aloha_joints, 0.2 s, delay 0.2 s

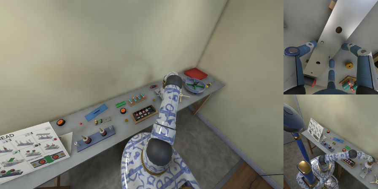R joints 48 64 8 67 -9 50 -129, 484 -407 25, 0 0 -100, 0 100 0, 68, tips 0 -49 147, 32 22 146, -31 22 146. Torso joints 579. Base. Camera 10 113 803, 59 -32 -74, -48 -88 0
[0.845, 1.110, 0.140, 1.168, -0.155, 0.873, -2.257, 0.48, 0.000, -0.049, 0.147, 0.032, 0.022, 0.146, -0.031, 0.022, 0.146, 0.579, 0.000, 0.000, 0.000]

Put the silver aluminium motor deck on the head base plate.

[0.837, 0.984, 0.143, 1.261, -0.143, 0.907, -2.213, 0.34, 0.000, -0.040, 0.145, 0.031, 0.018, 0.145, -0.029, 0.017, 0.145, 0.579, 0.000, 0.000, 0.000]
